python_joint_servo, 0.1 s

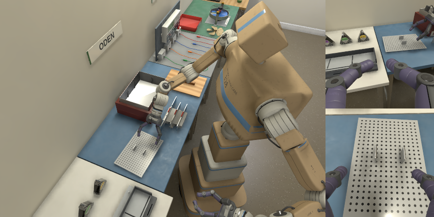R joints 38 6 -40 66 -44 -34 123, 509 6 83, 40 57 -72, 82 -58 0, 99, tips 0 -58 146, 0 58 147. L joints -42 52 50 110 -52 28 135, 339 430 259, 72 -60 -34, -64 -77 0, 18, tips 0 18 146, 0 -17 146. Torso joints 644. Base. Camera 524 699 1150, -9 -64 -76, -99 13 1
right.servo_j([0.670, 0.101, -0.693, 1.156, -0.776, -0.598, 2.142])
right.gripper.move(0.099)
right.move_thumb(0.000, -0.058, 0.146)
right.move_index(0.000, 0.058, 0.147)
left.servo_j([-0.740, 0.902, 0.868, 1.913, -0.914, 0.485, 2.354])
left.gripper.move(0.018)
left.move_thumb(0.000, 0.018, 0.146)
left.move_index(0.000, -0.017, 0.146)
torso.move(0.644)
base.move(0.000, 0.000, 0.000)

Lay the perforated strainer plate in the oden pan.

right.servo_j([0.678, 0.094, -0.695, 1.136, -0.773, -0.593, 2.137])
left.servo_j([-0.733, 0.910, 0.857, 1.901, -0.912, 0.487, 2.352])
left.gripper.move(0.017)
left.move_index(0.000, -0.016, 0.146)
base.move(0.012, 0.008, -0.001)
